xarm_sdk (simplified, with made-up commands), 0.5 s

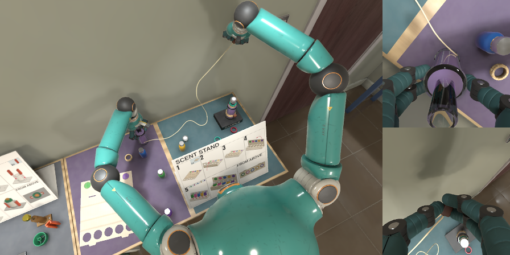R 662 -253 447, 53 -26 -81, -52 -85 -6, 2, tips 0 -12 145, 12 3 144, -12 11 147. L 615 252 93, -1 1 -100, -67 74 1, 40, tips 0 30 145, 12 -28 146, -12 -28 147. Base. Camera 51 173 1022, 46 -16 -87, -38 -92 -3
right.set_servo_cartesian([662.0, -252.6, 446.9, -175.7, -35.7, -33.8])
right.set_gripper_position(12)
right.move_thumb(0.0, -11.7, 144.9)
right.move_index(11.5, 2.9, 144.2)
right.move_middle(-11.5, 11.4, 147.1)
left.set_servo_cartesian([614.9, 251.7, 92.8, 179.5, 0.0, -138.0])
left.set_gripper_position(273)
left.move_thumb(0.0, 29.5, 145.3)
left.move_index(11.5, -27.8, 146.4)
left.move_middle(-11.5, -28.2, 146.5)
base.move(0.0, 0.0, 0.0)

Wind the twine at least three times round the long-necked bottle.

right.set_servo_cartesian([663.7, -279.7, 444.3, -176.1, -36.8, -34.6])
right.set_gripper_position(0)
right.move_thumb(0.0, -3.0, 141.5)
right.move_index(11.5, 3.0, 144.4)
right.move_middle(-11.5, -3.4, 140.3)
left.set_servo_cartesian([614.7, 251.6, 93.9, 179.5, 0.0, -138.0])
left.set_gripper_position(173)
left.move_thumb(0.0, 14.8, 141.8)
left.move_index(11.5, -15.5, 143.3)
left.move_middle(-11.5, -13.8, 142.7)
base.move(-0.1, 0.2, 0.0)
